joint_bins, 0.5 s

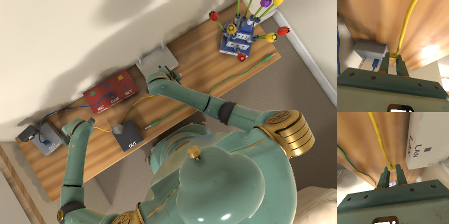R joints 19 -2 -35 85 37 -144 -11, 399 -148 64, 7 -48 -87, 99 11 2, 19. L joints 26 42 -48 93 58 -121 -11, 409 393 67, 7 54 -84, -100 1 -8, 19. Torso joints 442. Base. Camera 205 26 1227, 7 -5 -100, -54 -84 0

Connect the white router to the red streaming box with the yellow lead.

127 132 168 154 175 143 99 0 129 128 146 154 165 158 109 0 128 128 128 128
